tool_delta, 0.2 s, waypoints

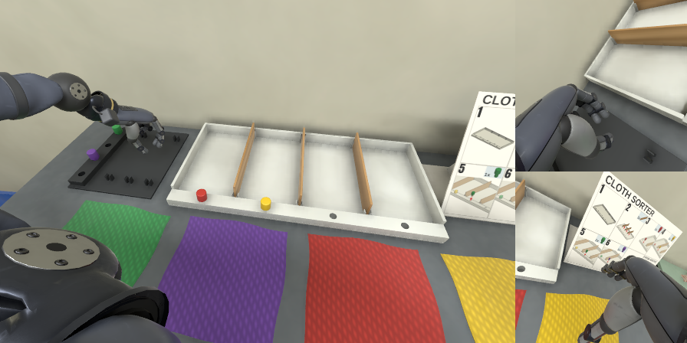R 461 330 194, 0 100 0, 53 0 85, 96, tips 15 -12 123, 21 106 124, 4 106 125, -13 107 122, -28 104 102. L -293 427 511, 0 100 -1, -63 0 -78, 23, tips 15 -28 124, 24 -66 125, 6 -65 125, -10 -41 66, -21 -39 60. Base. Head 32 46. Camera 519, 0 72 70, 100 0 0

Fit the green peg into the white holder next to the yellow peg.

R500500500 L454499500500499485505t500503500i500497500m500496500r500500500l500500500 B500500500 E499500
